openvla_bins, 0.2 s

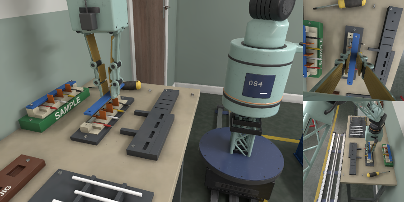R -120 -35 615, 3 89 45, 95 11 -29, 21. Base. Camera 336, -2 -89 -46

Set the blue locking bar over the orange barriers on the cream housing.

117 130 134 128 128 128 24 128 128 128
